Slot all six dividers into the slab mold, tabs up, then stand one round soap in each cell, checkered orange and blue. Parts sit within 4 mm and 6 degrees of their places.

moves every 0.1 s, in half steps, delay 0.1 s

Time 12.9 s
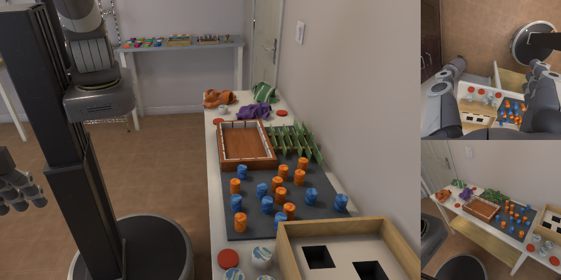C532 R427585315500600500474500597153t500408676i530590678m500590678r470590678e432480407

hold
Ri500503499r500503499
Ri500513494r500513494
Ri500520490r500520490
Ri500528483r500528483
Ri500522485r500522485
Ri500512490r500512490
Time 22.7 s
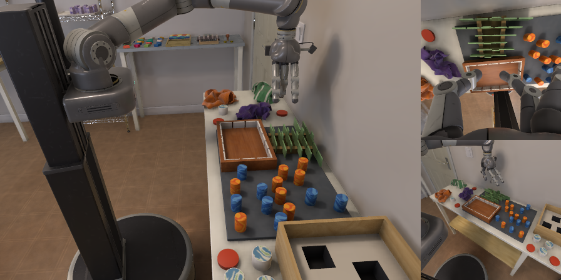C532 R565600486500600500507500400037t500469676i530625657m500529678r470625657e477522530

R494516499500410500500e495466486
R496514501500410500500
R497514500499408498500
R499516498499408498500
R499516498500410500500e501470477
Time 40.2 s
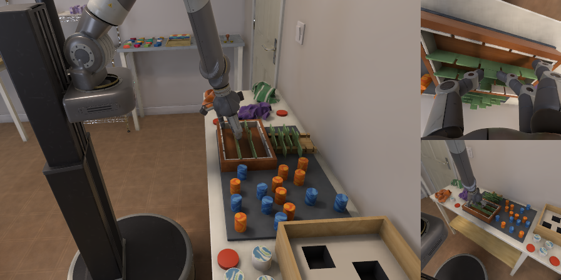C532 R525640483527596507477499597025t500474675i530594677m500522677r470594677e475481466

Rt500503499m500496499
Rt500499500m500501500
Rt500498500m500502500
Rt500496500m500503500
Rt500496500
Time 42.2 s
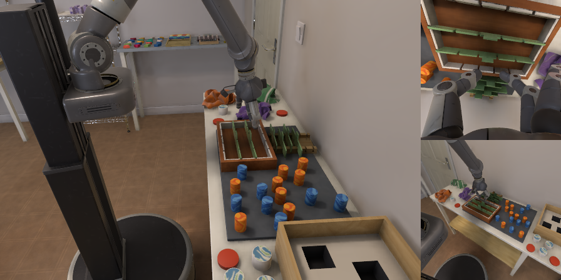C532 R547629486513599501492500600038t500468675i530622660m500529678r470622660e474486496

R591506516500520520500
R573512511499516516500e551572522
R550516508499510508500e538556514
R526512508e521530505
R510504503e507510500
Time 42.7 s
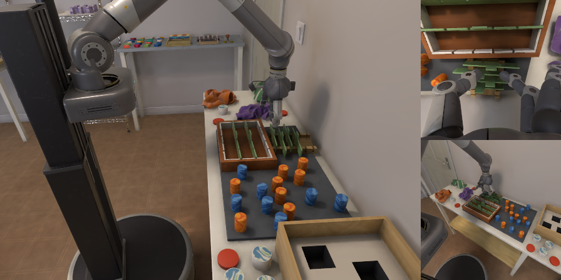C532 R564633489500600499504501600038t500468675i530622659m500529678r470622659e486503501

R502500499502500499500e502500499
hold
hold
R498512501
R497526500
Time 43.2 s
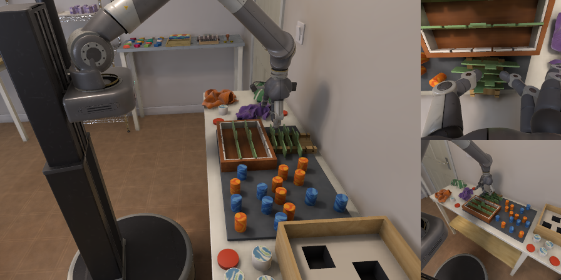C532 R564633489500600500504500600038t500468675i530622659m500529678r470622659e487503501

R499534498
R500534500t500501500i500503497m500498500r500503497
R501526502t500504500m500495500
R500516500
R500508500t500504500i500503497m500495500r500503497
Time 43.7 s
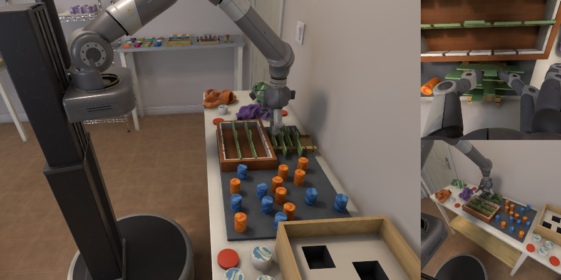C532 R564641489500600500504500600032t500471675i530621660m500526678r470621660e490507501

Rt500504500
Rt500501500m500498499
Rt500504499i500502498m500492498r500502498
Rt500507498i500498502m500487496r500498502
Rt500508497i500494505m500486495r500494505
Rt500510497i500492506m500486495r500492506
R500484500i500492506r500492506
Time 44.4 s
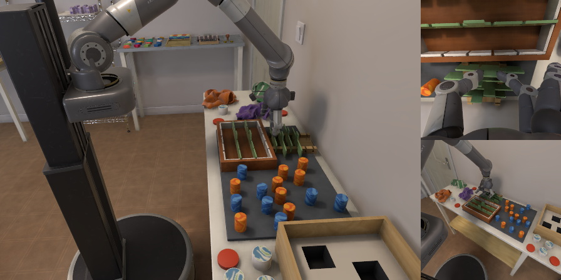C532 R564642489500600500504500600025t500473675i530615665m500522677r470615665e490508501

R500460500500502500500i500494504r500494504
R494438495500508500500i500495503r500495504
R486424488498518501500i500496503r500496503e466458508
R479436481498534501500i500494503r500495503e466464515
R470462475498550501500r500498501
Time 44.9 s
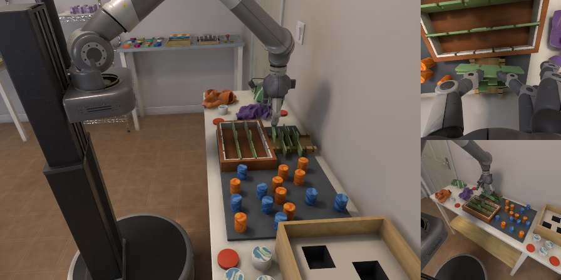C532 R561626487501600499519501598025t500473675i530607671m500522677r470607671e483498502

R465484469497558502500i500498501
R464494464497560502500i500496502r500498501
R462496466497558502500i500495503r500497502
R461498464498558504500e489502518
R462500466498558504500
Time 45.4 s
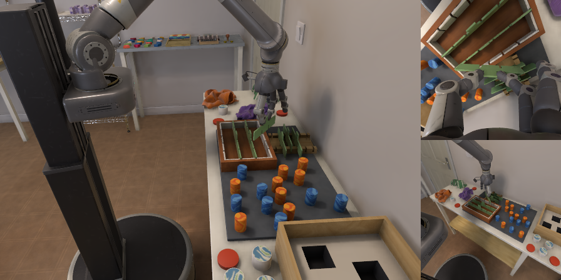C532 R551624477498600497569503572025t500473675i530600675m500522677r470604673e478495506

R462502466498558504500
R462500466498558504500r500501499
R461500464499556506500
R461502464499556506500
R460504462498556504500r500498501e501506509
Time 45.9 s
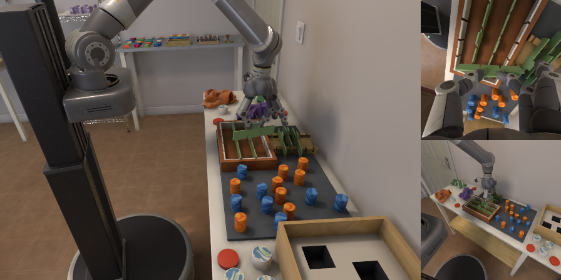C532 R540624468493600499597507524025t500473675i530599675m500522677r470604672e477495508

R466514468500542503500e506510508
R475530476501520502500m500487496r500496502e514516499
R485530486
R495512494
R497500500498500501500r500497501
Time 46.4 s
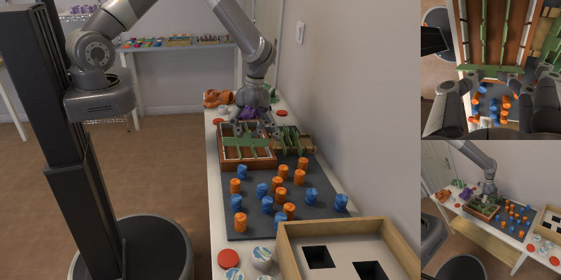C532 R534629462491600501600509504025t500474675i530599675m500522678r470600674e479498509

hold
R501500502500500500500
Rm500486495r500497501
R503504500
R506512501502502499500
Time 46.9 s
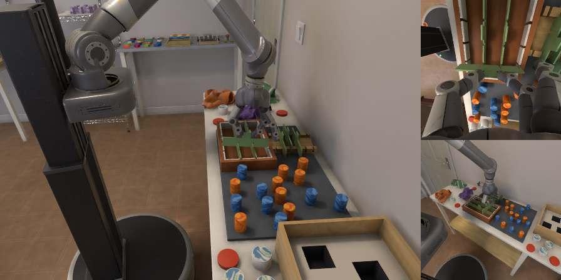C532 R534629462491600500600509504025t500474675i530599675m500522678r470595676e479499509

R506518501
R504520499
R504518499
R506518501
R500520500501500494500
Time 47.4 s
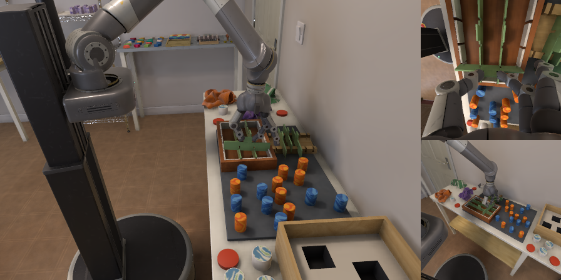C532 R535635462491600501600509503025t500474675i530599675m500522678r470595676e482502508

R494522499501500487500
R493520500501500487500
R496520501500500490500
R497514500500500493500
hold
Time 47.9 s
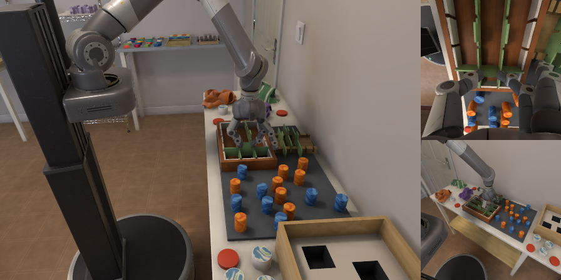C532 R534640462500600501600500503025t500473675i530599675m500521678r470595676e482500507

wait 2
Rt500506498m500492497
Rt500502500m500498500
Rt500499500m500501500
Rt500497500m500502500
Rt500496500m500503500
Rm500503500
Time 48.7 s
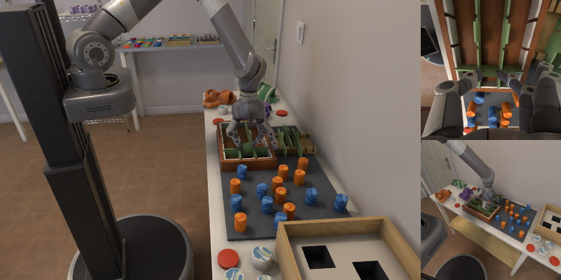C532 R534640462501600501600499503031t500470676i530599675m500524678r470595676e481500507

hold
Rt500500499i500513492m500504500r500514492
Rt500500499i500519488r500517491
Rt500500501i500519487r500517490
Rt500499501i500513490r500515490
